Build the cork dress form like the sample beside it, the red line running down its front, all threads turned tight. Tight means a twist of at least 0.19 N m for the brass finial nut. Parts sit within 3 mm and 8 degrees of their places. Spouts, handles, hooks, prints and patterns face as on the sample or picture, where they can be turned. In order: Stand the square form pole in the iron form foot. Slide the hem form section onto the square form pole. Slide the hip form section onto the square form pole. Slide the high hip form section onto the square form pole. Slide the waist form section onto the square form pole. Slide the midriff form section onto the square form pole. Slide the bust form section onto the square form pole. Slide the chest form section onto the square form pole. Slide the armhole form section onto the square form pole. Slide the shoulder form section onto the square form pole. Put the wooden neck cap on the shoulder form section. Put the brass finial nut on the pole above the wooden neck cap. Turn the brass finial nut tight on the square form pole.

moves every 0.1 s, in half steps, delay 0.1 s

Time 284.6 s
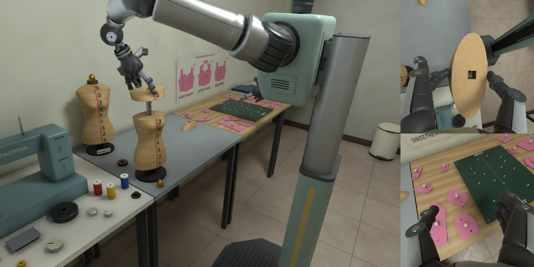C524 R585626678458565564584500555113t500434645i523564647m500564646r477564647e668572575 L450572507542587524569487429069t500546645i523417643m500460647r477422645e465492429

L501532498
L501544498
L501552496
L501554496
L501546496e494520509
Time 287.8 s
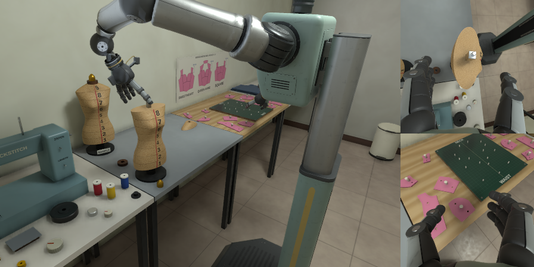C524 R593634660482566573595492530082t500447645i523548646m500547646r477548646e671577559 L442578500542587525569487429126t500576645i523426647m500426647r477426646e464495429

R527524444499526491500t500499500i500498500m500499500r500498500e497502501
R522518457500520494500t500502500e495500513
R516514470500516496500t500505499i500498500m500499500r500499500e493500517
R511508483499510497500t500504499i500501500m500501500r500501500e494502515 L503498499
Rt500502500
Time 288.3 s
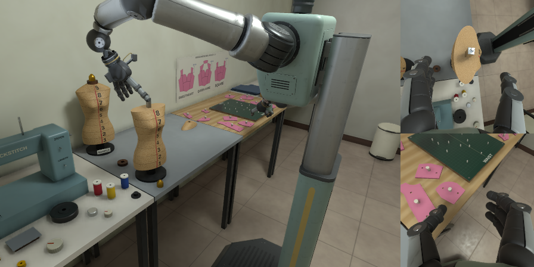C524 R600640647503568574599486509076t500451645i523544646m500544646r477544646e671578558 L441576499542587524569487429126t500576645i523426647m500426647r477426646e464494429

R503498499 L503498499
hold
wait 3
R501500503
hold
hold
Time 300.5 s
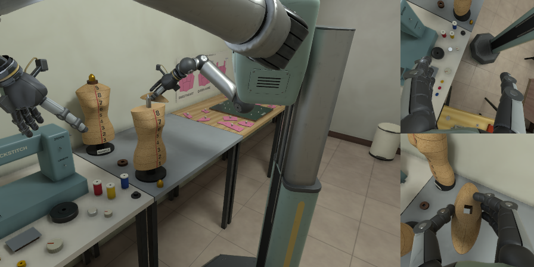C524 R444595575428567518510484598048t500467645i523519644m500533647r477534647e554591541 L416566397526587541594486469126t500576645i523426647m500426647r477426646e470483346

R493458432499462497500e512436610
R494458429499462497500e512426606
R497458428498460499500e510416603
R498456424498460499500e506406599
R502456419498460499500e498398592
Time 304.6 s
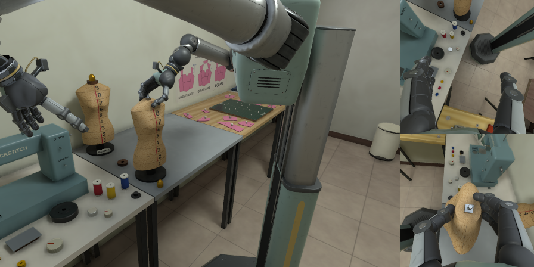C524 R451583507448569450420481556049t500467644i523519644m500533647r477535647e544553587 L416566397526587541594487469126t500576645i523426647m500426647r477426646e470483347

hold
Rt500500499i500502500m500501500r500501500
Rt500499500i500502500
Rt500496500i500506500m500503500r500504500
Rt500491501i500514502m500507500r500508500
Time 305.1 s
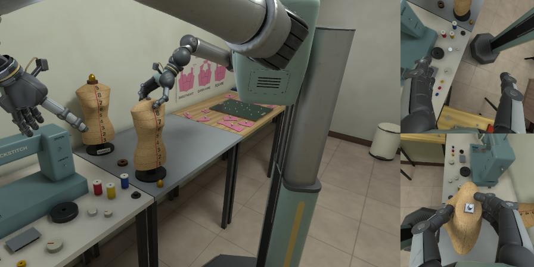C524 R451584507448569450420481556055t500464644i523521644m500536647r477538647e544554587 L416566397526587541594487469126t500576645i523426647m500426647r477426646e470483346

Rt500487501i500520502m500512500r500511500
Rt500491500i500518501m500508499r500507499
Rt500496500m500503500r500502500
Ri500506500r500499500
R507490505m500499500r500498500
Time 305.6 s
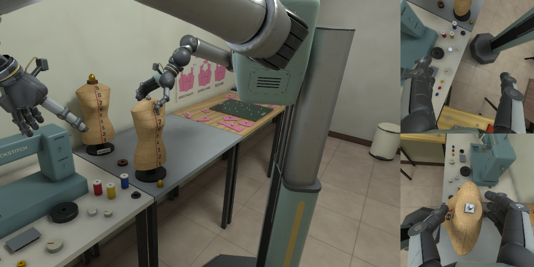C524 R451584507449570450420481556076t500453645i523542646m500546647r477547647e544554587 L416566397526587541594487469126t500576645i523426647m500426647r477426646e470483346

R512476513
R520462525
R527450535
R532446545e535474510
R535450559502500501500e544494498
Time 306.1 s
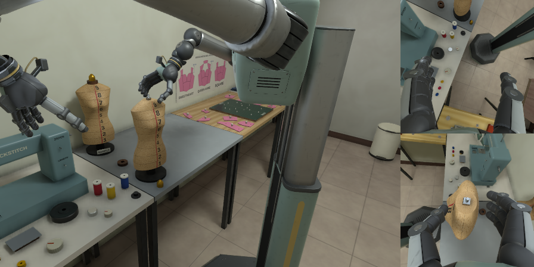C524 R455576512449570450420481556075t500453645i523545646m500545647r477546647e549547590 L416566397526587541594487469126t500576645i523426647m500426647r477426646e470483346

R532474571503500499500e556488499
R525510583504498495500e558476501
R512544584507500492500e539480500
R494568569511502489500
R480584550512502487500
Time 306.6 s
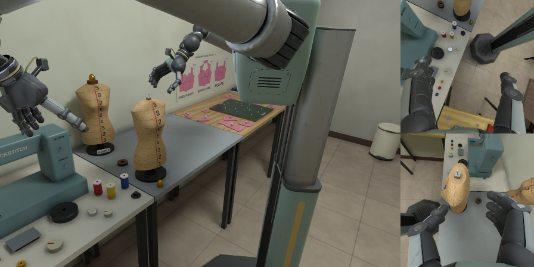C524 R461574531451572452419482555075t500453645i523545646m500545647r477546647e563544590 L416566397526587541594487469126t500576645i523426647m500426647r477426646e470483346

R468590530512502487500e458476518
R464586516511502489500e445472519
R466574504510502491500e439470517
R470568501510502491500e439496506
R468564498510504491500e438540488
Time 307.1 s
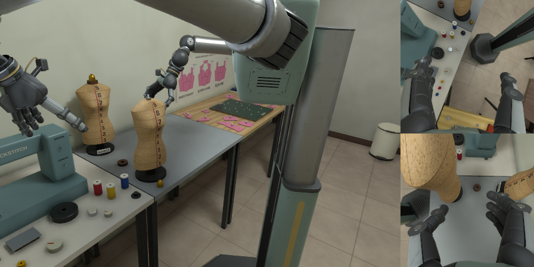C524 R453598540459582460418486555075t500453645i523545646m500545647r477546647e552537594 L416566397526587541594486469126t500576645i523426647m500426647r477426646e470483346

R464562492510504491500
R461566489512502487500
R455572484515502484500
R445580476517502483500e393556449
R438580471519502480500e378530449
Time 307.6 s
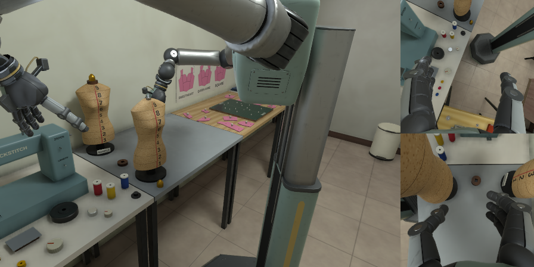C524 R442617539468590470418489556075t500453645i523545646m500545647r477546647e534552587 L416566397526587541594487469126t500576645i523426647m500426647r477426646e470483346

R436576470520504478500e372514443
R436574466522504478500e370510427
R434570465522502478500e368506409
R440562467522502478500e377502397
R446554468521502480500
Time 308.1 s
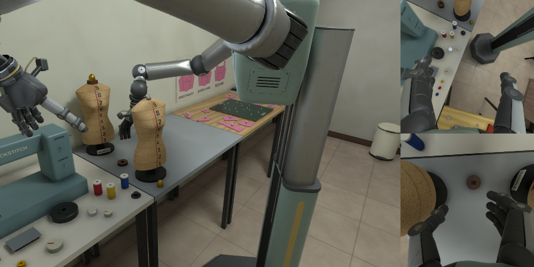C524 R424640531488598488418497557075t500453645i523545646m500545647r477546647e500557568 L416566397526587541594487469126t500576645i523426647m500426647r477426646e470483346

R459540473515500484500
R475526481511500489500
R490512492
hold
hold
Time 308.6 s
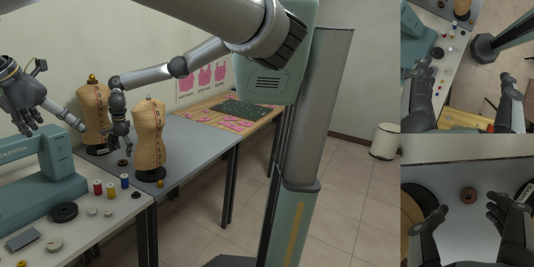C524 R414649525501600500418500557075t500453645i523545646m500545647r477546647e481556547 L416566397526587542594487469126t500576645i523426647m500426647r477426646e470483346

R504500501
R502502501t500501500i500498500m500498500r500498500
R501518503500502500500t500505500i500495500m500495500r500495500
R500536504i500495500r500495500
R503548503500502500500i500495500m500495500r500495500
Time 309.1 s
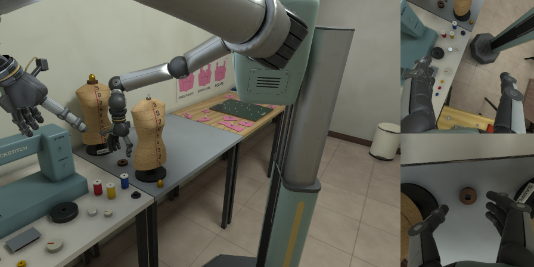C524 R414651526500600500418500557072t500454645i523543646m500544647r477544647e481556546 L416566397526587541594487469126t500576645i523426647m500426647r477426646e470483346

R503552503t500500499i500499500m500499500r500499500
R502544501t500508499i500496500m500496500r500496500
R502528501t500501500i500499500m500499500r500499500
R502512501t500504500i500498500m500498500r500498500
R504502501t500500501i500499500
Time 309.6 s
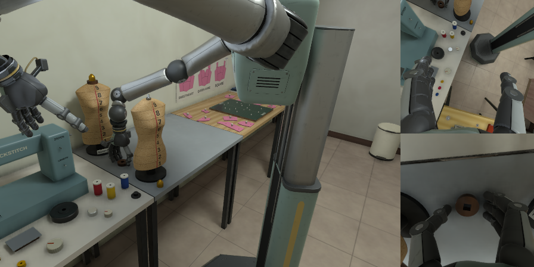C524 R414663527501600500419500558061t500460645i523538647m500539647r477539647e479559539 L416566397526587541594487469126t500576645i523426647m500426647r477426646e470483346

Ri500500501
Ri500501500
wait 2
R504498501
R506498502
hold
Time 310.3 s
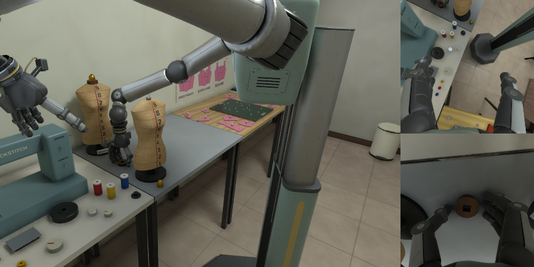C524 R414664527500600500419500558060t500460645i523538647m500538647r477538647e480559539 L416566397526587541594487469126t500576645i523426647m500426647r477426646e470483346

hold
hold
Rt500504499i500497500m500497500r500497500
Rt500507499i500493500m500493500r500493500
Rt500510500i500490500m500490500r500490500
Rt500511500i500488500m500488500r500489500
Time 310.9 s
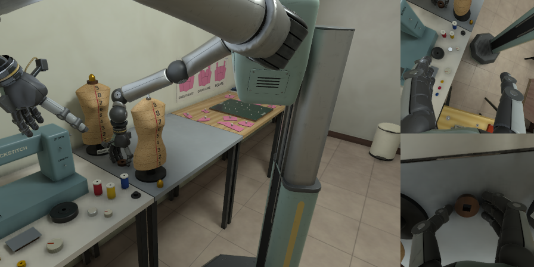C524 R414664527500600500419500558052t500464645i523534647m500534647r477534647e480559540 L416566397526587541594487469126t500576645i523426647m500426647r477426646e470483346

Rt500502500i500499500m500499500r500499500
Rt500506498i500499499m500497499r500499499
Rt500511497i500498499m500494498r500497499
Rt500514496i500495499m500491498r500494499
R502490501t500512497
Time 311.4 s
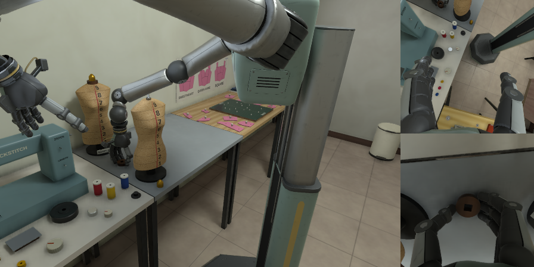C524 R414664527500600500419500558044t500471644i523527646m500532646r477527646e480559540 L416566397526587541594487469126t500576645i523426647m500426647r477426646e470483346

R502476501t500513497i500494499m500486498r500495499
R504458501i500494499m500483497r500496499
R504444501499498502500r500496499
R503434499499492502500t500513497
R504428500499482502500
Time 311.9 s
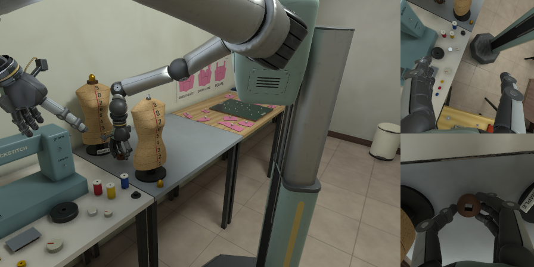C524 R414654527499600500418499557043t500472644i523524646m500532647r477522645e481558545 L416566397526587541594487469126t500576645i523426647m500426647r477426646e470483346

R505430498499474504500
R505438498499468504500e499472530
R505440498499464504500e493462529
R503440499499464504500e492452531
R505440498497464503500e491450529
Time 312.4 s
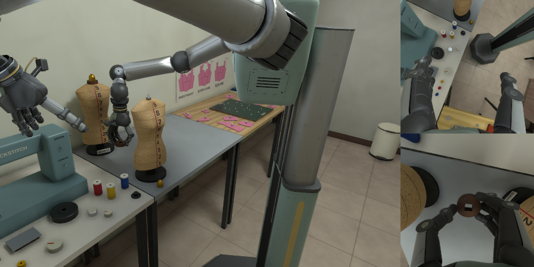C524 R415637526496600499405496532043t500472644i523524646m500532647r477522645e483551555 L416566397526587541594487469126t500576645i523426647m500426647r477426646e470483346

R508440497497464503500e491448527
R508438497497462503500e491442527
R507436499497464501500e489440522
R507432499497464501500e489438517
R508432497497464501500e488438513
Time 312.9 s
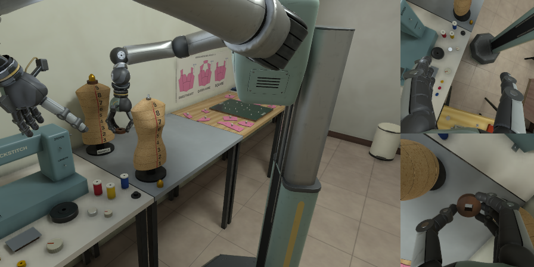C524 R416620525494600495400494498043t500472644i523524646m500532647r477522645e482536564 L416566397526587541594487469126t500576645i523426647m500426647r477426646e470483346

R508430497498464499500e490436509
R509428499498464499500e489434506
R510424497498464499500r500499500e493430506
R516426493498464499500e492428503
R523422490501464498500e496424500
